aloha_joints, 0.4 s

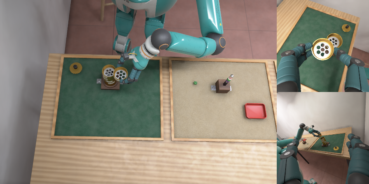R joints -10 36 74 136 -52 76 -99, 250 -359 314, 72 69 -7, 63 -70 -33, 126, tips 0 -75 146, 12 74 147, -12 74 147. L joints 61 39 -27 111 -115 86 -84, 509 43 151, 34 -52 -78, -84 -55 0, 52, tips 0 35 145, 12 -34 146, -12 -34 146. Torso joints 469. Base. Camera 928 184 1122, -34 -5 -94, -25 97 3
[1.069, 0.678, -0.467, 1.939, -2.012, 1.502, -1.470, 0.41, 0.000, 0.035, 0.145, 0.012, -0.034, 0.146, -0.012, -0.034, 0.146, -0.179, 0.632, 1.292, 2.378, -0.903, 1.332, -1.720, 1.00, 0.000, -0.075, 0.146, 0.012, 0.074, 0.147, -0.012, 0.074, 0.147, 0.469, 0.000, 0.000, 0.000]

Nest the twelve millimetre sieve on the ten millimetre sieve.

[1.120, 0.590, -0.555, 1.946, -2.094, 1.503, -1.366, 0.29, 0.000, 0.026, 0.144, 0.012, -0.026, 0.145, -0.012, -0.027, 0.145, -0.180, 0.632, 1.292, 2.379, -0.904, 1.332, -1.720, 1.00, 0.000, -0.075, 0.146, 0.012, 0.074, 0.147, -0.012, 0.074, 0.147, 0.469, 0.000, 0.000, 0.000]
